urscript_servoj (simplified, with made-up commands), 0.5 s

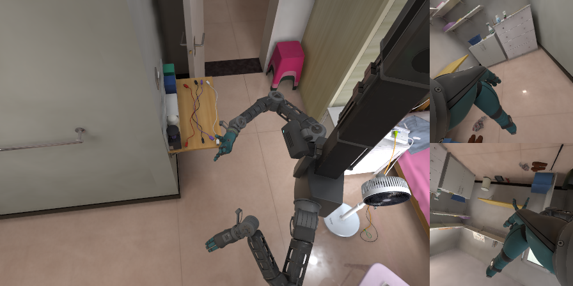R joints 80 42 -67 109 -32 17 -36, 530 52 1114, 34 66 68, -15 75 -65, 72, tips 15 -12 123, 15 106 124, 6 44 75, -10 40 66. L joints -6 73 31 139 52 -103 72, 415 422 899, 17 -1 -99, -74 -66 -12, 96, tips 15 12 123, 21 -106 124, 4 -106 125, -13 -107 122. Torso joints 114. Base. Camera 371 719 2357, 12 -48 -87, -96 -27 1
right: servoj([1.3932, 0.7329, -1.1748, 1.9032, -0.5647, 0.2906, -0.6239])
right: rq_move(64)
right: set_thumb([0.015, -0.012, 0.123])
right: set_index([0.015, 0.106, 0.124])
right: set_middle([0.006, 0.044, 0.075])
right: set_ring([-0.010, 0.040, 0.066])
left: servoj([-0.1040, 1.2745, 0.5392, 2.4279, 0.9157, -1.8032, 1.2627])
left: rq_move(0)
left: set_thumb([0.015, 0.012, 0.123])
left: set_index([0.021, -0.106, 0.124])
left: set_middle([0.004, -0.106, 0.125])
left: set_ring([-0.013, -0.107, 0.122])
set_torso([0.114])
set_base([0.000, 0.000, 0.0000])

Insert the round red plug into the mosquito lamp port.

right: servoj([1.4502, 0.8359, -1.1805, 1.8946, -0.0351, -0.0981, -0.0455])
right: rq_move(65)
right: set_index([0.016, 0.106, 0.124])
right: set_middle([0.006, 0.043, 0.075])
right: set_ring([-0.010, 0.040, 0.067])
left: servoj([-0.1017, 1.2765, 0.5396, 2.4271, 0.9182, -1.8043, 1.2627])
set_torso([0.113])
set_base([0.000, 0.000, -0.0001])
